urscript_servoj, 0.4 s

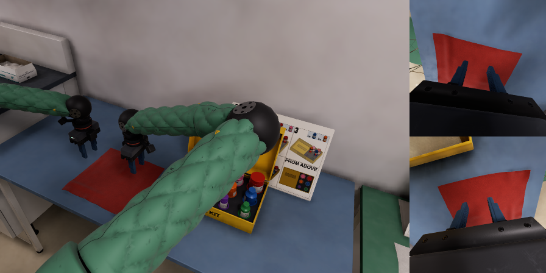R joints 107 23 -119 106 -81 65 -13, 715 8 867, 0 -1 -100, -100 0 0, 44. L joints 92 52 -102 115 -94 80 -29, 700 228 866, 0 0 -100, 100 -3 0, 44. Torso joints 612. Base. Camera 84 -507 1634, 74 29 -61, 40 -91 6
servoj([1.8623, 0.4047, -2.0829, 1.8495, -1.4117, 1.1311, -0.2337]) # right
rq_move(153) # right
servoj([1.6072, 0.9071, -1.7754, 2.0018, -1.6327, 1.4018, -0.5018]) # left
rq_move(153) # left
set_torso([0.612])
set_base([0.000, 0.000, 0.0000])

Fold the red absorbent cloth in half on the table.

servoj([1.8194, 0.4117, -2.1288, 1.8842, -1.4916, 1.0623, -0.1522]) # right
servoj([1.5520, 0.8987, -1.8078, 1.9867, -1.6931, 1.3463, -0.4962]) # left
set_torso([0.619])
set_base([0.000, 0.000, -0.0003])
